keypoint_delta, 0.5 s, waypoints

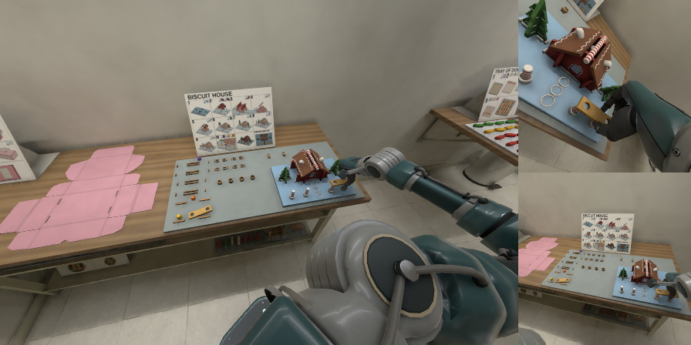R 336 535 431, 16 99 2, -19 1 98, 12, tips 15 27 125, 15 64 126, 6 44 67, -10 42 60, -21 41 54. Base. Head -43 49. Camera 631, 0 75 66, 100 0 0

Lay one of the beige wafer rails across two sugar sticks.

R501514500496500513501500489t499506499i500494499m500500500r500500500l500500499 E500500
